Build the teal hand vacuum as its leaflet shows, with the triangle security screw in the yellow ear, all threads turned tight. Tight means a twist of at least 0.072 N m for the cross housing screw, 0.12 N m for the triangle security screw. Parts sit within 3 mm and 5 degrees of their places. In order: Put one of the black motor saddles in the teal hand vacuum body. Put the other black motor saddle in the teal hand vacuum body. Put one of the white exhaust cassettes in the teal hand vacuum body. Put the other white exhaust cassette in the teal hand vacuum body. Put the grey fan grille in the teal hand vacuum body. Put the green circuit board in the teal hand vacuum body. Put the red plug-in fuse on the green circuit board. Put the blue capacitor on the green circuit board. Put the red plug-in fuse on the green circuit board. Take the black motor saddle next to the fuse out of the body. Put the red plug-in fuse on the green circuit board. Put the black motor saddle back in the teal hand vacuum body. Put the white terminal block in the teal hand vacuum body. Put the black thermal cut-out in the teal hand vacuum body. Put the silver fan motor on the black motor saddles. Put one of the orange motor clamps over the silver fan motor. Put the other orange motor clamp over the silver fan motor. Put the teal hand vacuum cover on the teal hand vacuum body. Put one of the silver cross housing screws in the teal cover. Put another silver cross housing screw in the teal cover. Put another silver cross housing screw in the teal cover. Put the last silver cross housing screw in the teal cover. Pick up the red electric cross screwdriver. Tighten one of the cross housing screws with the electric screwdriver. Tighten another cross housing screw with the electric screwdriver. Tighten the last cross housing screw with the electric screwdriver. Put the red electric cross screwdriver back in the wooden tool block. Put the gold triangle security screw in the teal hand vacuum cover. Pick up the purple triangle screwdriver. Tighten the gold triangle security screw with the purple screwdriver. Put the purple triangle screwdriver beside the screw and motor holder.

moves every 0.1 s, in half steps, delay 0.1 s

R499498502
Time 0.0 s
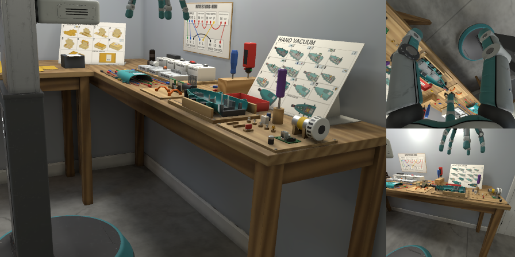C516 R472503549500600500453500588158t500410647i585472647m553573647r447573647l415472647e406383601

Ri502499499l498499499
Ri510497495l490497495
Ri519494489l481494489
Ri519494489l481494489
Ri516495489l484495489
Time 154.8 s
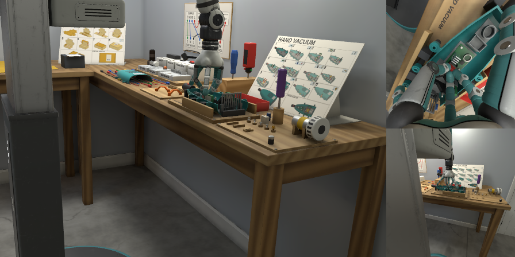C516 R515568609499600498598501521006t500487646i612463629m507510647r495507647l389463630e478413589

hold
Rt500502500m509507500r502499500
Rt500494508m504508501r501499500
Rt500492510m502508503r500499500
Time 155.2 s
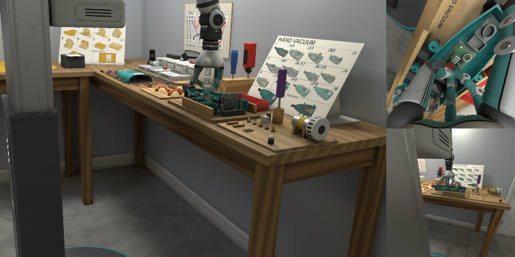C516 R515568609499600498598501521003t500497639i612463629m513510644r496507647l389463630e478413589

Rt500489509
Rt500494504m498502502
Rt500498501
hold
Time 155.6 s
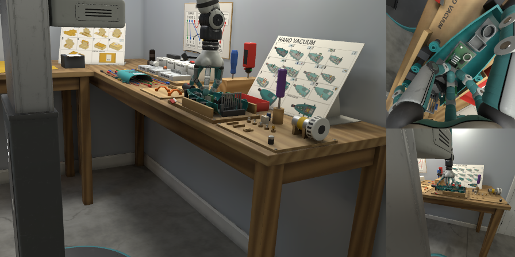C516 R515568609499600498598501521010t500487647i612463629m511514646r495507647l389463630e478413589

hold
hold
hold
hold
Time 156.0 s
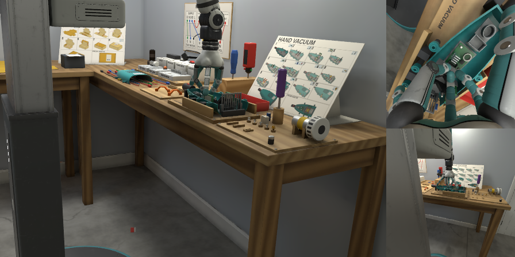C516 R515568609499600498598501521010t500488647i612463629m511514646r495507647l389463630e478413589

hold
hold
hold
hold
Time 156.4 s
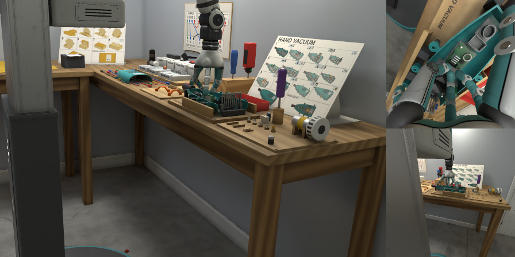C516 R515568609499600498598501521010t500488647i612463629m511514646r495507647l389463630e478413589

hold
hold
hold
hold
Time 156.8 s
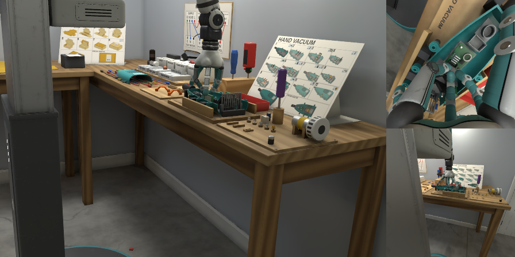C516 R515568609499600498598501521010t500488647i612463629m511514646r495507647l389463630e478413589

R504480498500498500500t500497500i501500500m498498500r495506500l500500501
R511460497498494499500t500493500m500501500r493509500
R529448495498484496500t500492500m502503500r493510500l499500500
R549446493498472496500r495507500
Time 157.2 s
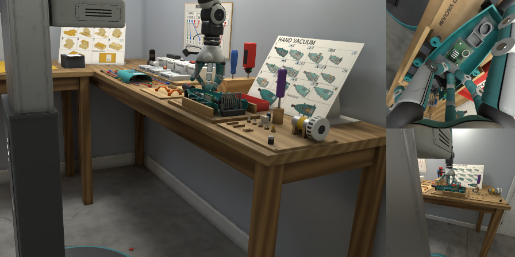C516 R518561609501600497596500527019t500482647i613463629m510514646r490513647l388463630e475409587

R569440486495458497500l499500499
R582438478492444498500
R589444466490436496500
R590458452489430495500
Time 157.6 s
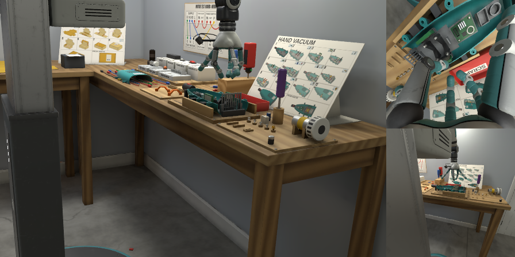C516 R536549605505600493578500562026t500479647i613463629m512517646r488517647l389464631e475406582

R587482436486428496500l498499498
R579504424486428496500
R565528421485432498500
R549544420485436498500l499500499
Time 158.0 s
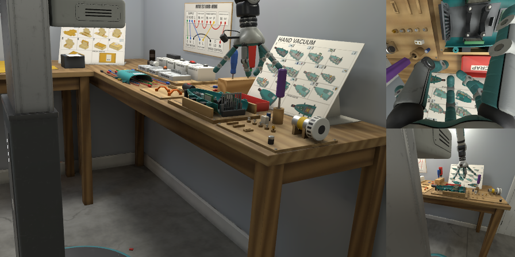C516 R553549589512599488536507593026t500479647i613463629m512517647r488517647l387463629e482411576

R535550428487446499500
R524550438488456500500
R518546448491466499500
R512540458493474500500
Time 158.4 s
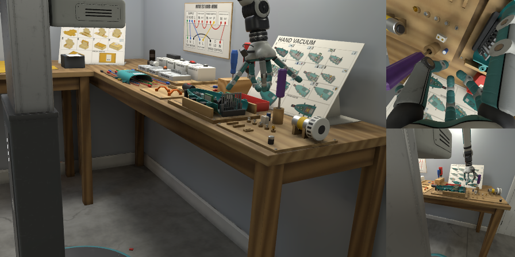C516 R560560576516597485502515599026t500479647i613463629m512517647r488517647l389464631e489418571

R508532468496482500500l498499498
R506522478496490500500
R505510489
R499502497498498499500l499500499
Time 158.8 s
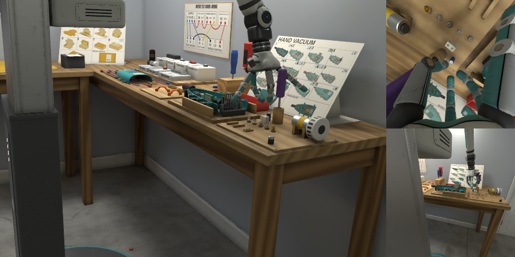C516 R562565571517597483492519598026t500479647i613463629m512517647r488517647l388463629e492422570

hold
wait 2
Rl498499498
hold
hold
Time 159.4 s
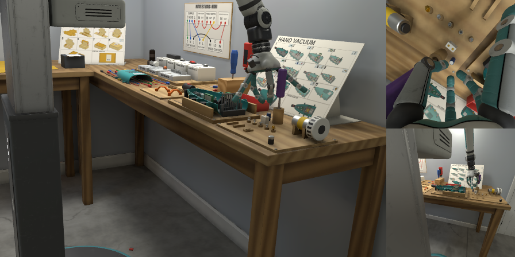C516 R562565571518597483492519598026t500479647i613463629m512517647r488517647l389464630e492422570

R496500500l499500499
hold
R498498499
hold
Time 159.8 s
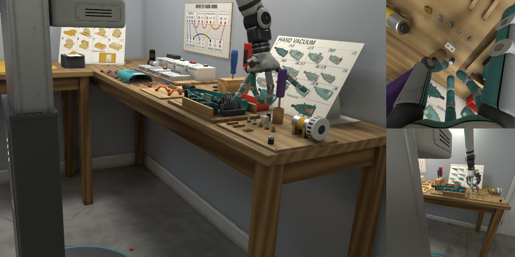C516 R562565571518597483492519598026t500479647i613463629m512517647r488517647l388464630e492422570

R502506497
R504520493l498499498
R505532491
R505538491503500499500
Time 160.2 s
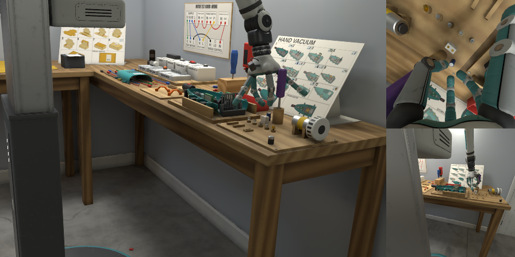C516 R563570570518597483492519598026t500479647i613463629m512517647r488517647l388463630e494426570

R503536495l499500499
R499528497
R500516500
R497508501
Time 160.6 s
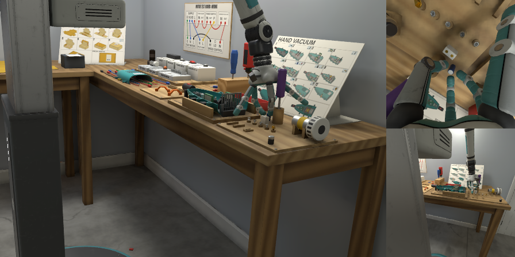C516 R563576569518597484492518598026t500480647i613463629m512517647r488517647l388464630e496431569

hold
R498498499l498499498
hold
Rt500504500m498497500r502497500
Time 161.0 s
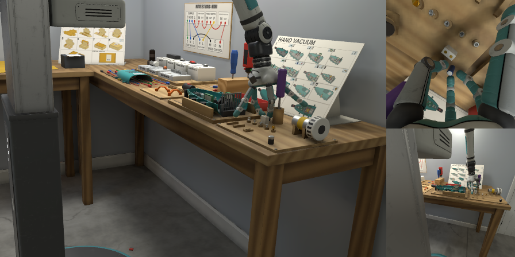C516 R563577569518597484492518598026t500480647i613463629m512517647r488517647l388464630e496431569

Rt500505500m497496500r503496500l499500499
Rt500505500r503496500
Rt500505500m497496500r503496500
Rt500505500m497496500r503496500
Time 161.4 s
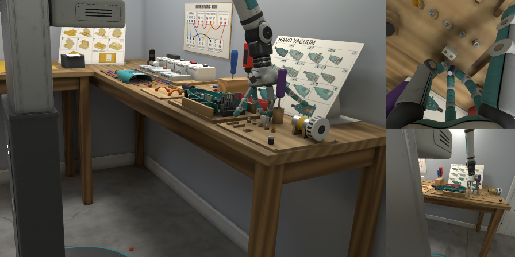C516 R563577569518597484492518598016t500485647i613463629m510513647r491513647l388464630e496431569

Rt500505500m497496500r503496500
Rt500501500m497495500r501499500
Rt500503498m498498498r502497498
Rt500507496i498501502m497496496r504495496l501500500
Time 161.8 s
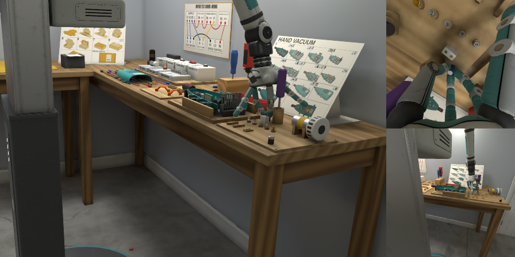C516 R563576569518597484492518598012t500486648i613463629m508511648r492511648l389464631e496431569

Rt500509494i494502505m496495495r505494495l504501504
R498488499t500507496i493502506m497496497r504495497l506502505
R498468499i494502505r503495497l506502505
R497446501i494502505r503494497l506502504
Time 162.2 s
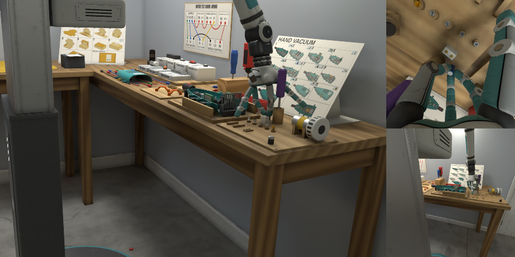C516 R563574569518597484492518598010t500488646i607465634m508511646r492511647l395466636e495428569

R496432502i494502505l506502504
R482426515i494502504m496495497
R461426537502500501500i494502504l506502504
R440438559504502500500i497501502r504494496l507502504
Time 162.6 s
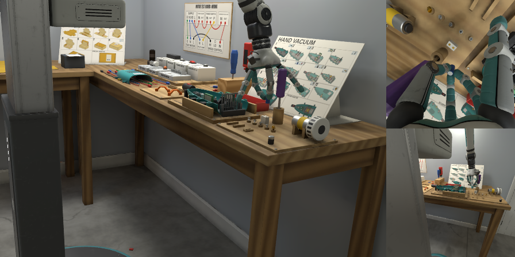C516 R559559573518597484492517598010t500488646i600468640m508511646r492511647l401468640e488416570

R427456573504502500500t500508496i495502503r504493496
R420474580503500502500m495494496r505492495
R418486583506500501500i496501502l504501502
R416494582506500501500i497501502
